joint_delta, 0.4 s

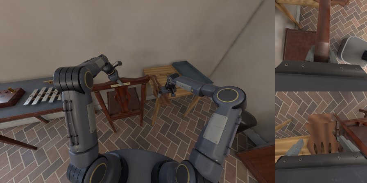R joints 15 53 34 75 124 -62 18, 614 -182 75, 17 0 -98, -27 96 -4, 110. L joints -14 39 -30 68 27 70 91, 601 198 203, 15 -43 -89, -94 -34 0, 32. Torso joints 419. Base. Camera 54 9 693, 68 7 -73, 11 -99 0

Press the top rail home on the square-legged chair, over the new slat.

L504504502511503487492469 B500500500
